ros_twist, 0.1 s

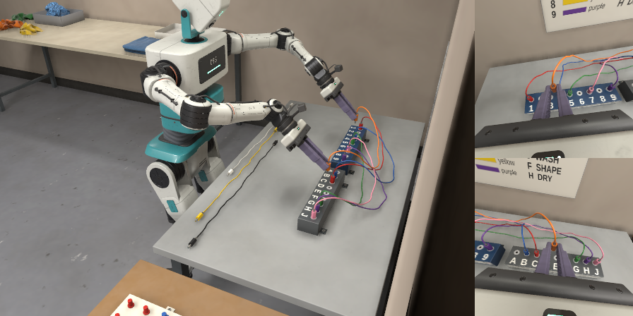R 646 -146 152, 77 0 -64, 0 -100 0, 15. L 646 265 153, 71 -1 -70, -1 -100 0, 15. Base. Camera 934 -1354 923, -39 76 -52, 90 44 -2

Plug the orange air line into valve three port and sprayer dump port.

right_twist: {linear: {x: 0.020, y: -0.037, z: -0.127}, angular: {x: 0.00, y: 0.00, z: 0.00}}
right_gripper: {position: 0.000}
left_twist: {linear: {x: 0.023, y: 0.037, z: -0.135}, angular: {x: 0.00, y: 0.00, z: 0.00}}
left_gripper: {position: 0.000}
cmd_vel: {linear: {x: 0.000, y: 0.000}, angular: {z: 0.00}}
